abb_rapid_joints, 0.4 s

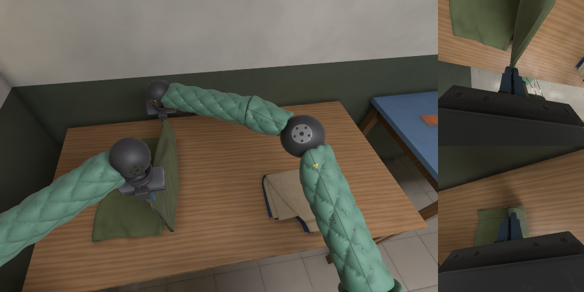R joints 116 -6 -117 59 -69 66 60, 952 251 172, 36 6 -93, 1 -100 -5, 3. L joints 120 64 -88 128 118 -103 67, 530 286 269, 0 -2 -100, 0 -100 2, 3. Torso joints 461. Base. Camera 205 163 913, 59 -13 -79, -17 -98 3
T_ROB_R: MoveAbsJ [116.2,-5.9,-117.4,58.6,-68.6,66.3,59.5], vmax, fine, tool0;
T_ROB_R: g_MoveTo 3.0;
T_ROB_L: MoveAbsJ [119.6,64.4,-87.9,127.6,118.3,-103.2,67.3], vmax, fine, tool0;
T_ROB_L: g_MoveTo 3.1;
Set_torso [460.6];
Set_base [0.0,0.0,0.0];

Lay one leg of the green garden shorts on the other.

T_ROB_R: MoveAbsJ [116.0,-9.4,-118.6,56.7,-71.2,64.2,62.3], vmax, fine, tool0;
T_ROB_R: g_MoveTo 0.9;
T_ROB_L: MoveAbsJ [116.9,72.2,-86.7,126.7,117.7,-102.5,59.7], vmax, fine, tool0;
T_ROB_L: g_MoveTo 0.0;
